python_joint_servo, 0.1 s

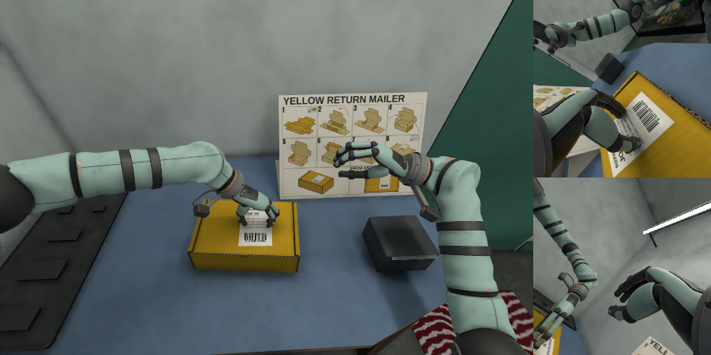R joints 36 21 12 92 136 -91 -32, 518 -147 1048, 18 86 -47, 10 46 88, 16, tips 12 25 105, 18 53 105, 3 54 106. L joints 85 44 -84 87 125 -52 -29, 506 23 888, 2 0 -100, 1 100 0, 44, tips 12 -10 104, 17 -67 105, 4 -67 105. Torso joints 234. Base. Head 0 35. Camera 152 0 1364, 73 0 -68, 0 -100 0
right.servo_j([0.629, 0.370, 0.210, 1.605, 2.374, -1.584, -0.550])
right.gripper.move(0.016)
right.move_thumb(0.012, 0.025, 0.105)
right.move_index(0.018, 0.053, 0.105)
right.move_middle(0.003, 0.054, 0.106)
left.servo_j([1.492, 0.773, -1.459, 1.520, 2.184, -0.901, -0.511])
left.gripper.move(0.044)
left.move_thumb(0.012, -0.010, 0.104)
left.move_index(0.017, -0.067, 0.105)
left.move_middle(0.004, -0.067, 0.105)
torso.move(0.234)
base.move(0.000, 0.000, 0.000)
head.move(0.002, 0.612)

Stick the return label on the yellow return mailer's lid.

right.servo_j([0.631, 0.370, 0.210, 1.603, 2.374, -1.584, -0.550])
right.move_thumb(0.013, 0.024, 0.105)
left.servo_j([1.499, 0.775, -1.457, 1.518, 2.193, -0.917, -0.505])
left.move_thumb(0.013, -0.011, 0.104)
left.move_index(0.018, -0.067, 0.105)
left.move_middle(0.003, -0.068, 0.105)
